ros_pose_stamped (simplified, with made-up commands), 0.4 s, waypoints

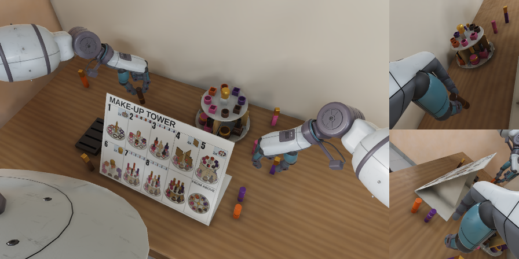R 615 -177 157, 0 4 -100, -21 98 4, 21, tips 21 29 153, 23 87 155, 9 54 93. L 733 328 162, 3 -4 -100, -67 74 -5, 5, tips 21 -37 153, 25 -71 155, 9 -55 79. Base. Camera 134 -163 923, 54 25 -80, 40 -91 -1
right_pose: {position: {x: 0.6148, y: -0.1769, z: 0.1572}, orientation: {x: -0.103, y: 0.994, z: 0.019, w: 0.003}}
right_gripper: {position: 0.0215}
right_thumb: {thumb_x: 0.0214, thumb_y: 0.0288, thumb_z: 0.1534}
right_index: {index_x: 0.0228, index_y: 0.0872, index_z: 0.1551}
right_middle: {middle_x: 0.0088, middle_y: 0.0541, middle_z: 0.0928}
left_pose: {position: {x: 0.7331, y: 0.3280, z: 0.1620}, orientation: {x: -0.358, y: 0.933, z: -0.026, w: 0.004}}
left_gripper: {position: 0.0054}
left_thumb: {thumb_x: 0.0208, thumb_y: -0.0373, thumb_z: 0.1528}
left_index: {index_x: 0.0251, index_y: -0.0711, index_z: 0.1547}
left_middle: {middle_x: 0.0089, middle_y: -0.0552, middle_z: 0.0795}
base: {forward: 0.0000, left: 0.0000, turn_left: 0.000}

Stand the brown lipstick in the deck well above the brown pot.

right_pose: {position: {x: 0.4966, y: -0.1348, z: 0.1209}, orientation: {x: -0.203, y: 0.979, z: 0.025, w: -0.009}}
right_gripper: {position: 0.0214}
right_thumb: {thumb_x: 0.0216, thumb_y: 0.0291, thumb_z: 0.1537}
right_index: {index_x: 0.0227, index_y: 0.0870, index_z: 0.1551}
right_middle: {middle_x: 0.0084, middle_y: 0.0544, middle_z: 0.0924}
left_pose: {position: {x: 0.7528, y: 0.1877, z: 0.2018}, orientation: {x: -0.326, y: 0.945, z: -0.028, w: 0.003}}
left_gripper: {position: 0.0000}
left_thumb: {thumb_x: 0.0238, thumb_y: -0.0553, thumb_z: 0.1479}
left_index: {index_x: 0.0274, index_y: -0.0548, index_z: 0.1485}
left_middle: {middle_x: 0.0089, middle_y: -0.0547, middle_z: 0.0796}
